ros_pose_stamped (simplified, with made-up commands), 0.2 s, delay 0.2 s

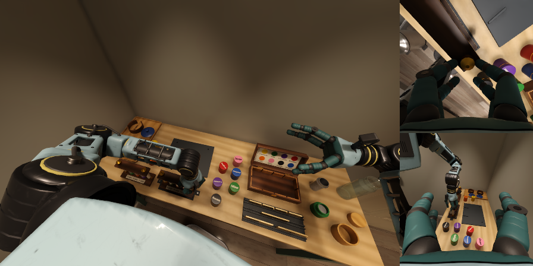R 446 -113 410, -26 96 -12, 95 28 15, 112, tips 19 -66 131, 19 66 131, -19 66 131, -19 -66 131. L 283 162 128, 0 0 -100, 89 -45 0, 29, tips 19 23 132, 19 -23 131, -19 -21 131, -19 21 131. Base. Camera 121 36 748, 56 30 -78, 47 -88 0
right_pose: {position: {x: 0.4464, y: -0.1129, z: 0.4100}, orientation: {x: -0.410, y: -0.626, z: -0.441, w: 0.495}}
right_gripper: {position: 0.1117}
right_thumb: {thumb_x: 0.0186, thumb_y: -0.0658, thumb_z: 0.1312}
right_index: {index_x: 0.0186, index_y: 0.0657, index_z: 0.1312}
right_middle: {middle_x: -0.0186, middle_y: 0.0657, middle_z: 0.1312}
right_ring: {ring_x: -0.0186, ring_y: -0.0657, ring_z: 0.1312}
left_pose: {position: {x: 0.2835, y: 0.1622, z: 0.1284}, orientation: {x: 0.852, y: 0.523, z: -0.001, w: 0.000}}
left_gripper: {position: 0.0294}
left_thumb: {thumb_x: 0.0187, thumb_y: 0.0228, thumb_z: 0.1315}
left_index: {index_x: 0.0186, index_y: -0.0228, index_z: 0.1314}
left_middle: {middle_x: -0.0186, middle_y: -0.0207, middle_z: 0.1307}
left_ring: {ring_x: -0.0186, ring_y: 0.0211, ring_z: 0.1308}
base: {forward: 0.0000, left: 0.0000, turn_left: 0.000}

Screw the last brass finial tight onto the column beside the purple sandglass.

right_pose: {position: {x: 0.4463, y: -0.1130, z: 0.4100}, orientation: {x: -0.410, y: -0.626, z: -0.440, w: 0.495}}
left_pose: {position: {x: 0.2980, y: 0.1611, z: 0.1299}, orientation: {x: 0.580, y: 0.814, z: -0.002, w: -0.001}}
left_gripper: {position: 0.0299}
left_thumb: {thumb_x: 0.0187, thumb_y: 0.0221, thumb_z: 0.1314}
left_index: {index_x: 0.0186, index_y: -0.0235, index_z: 0.1310}
left_middle: {middle_x: -0.0186, middle_y: -0.0220, middle_z: 0.1310}
left_ring: {ring_x: -0.0186, ring_y: 0.0222, ring_z: 0.1309}
base: {forward: -0.0001, left: 0.0001, turn_left: 0.000}
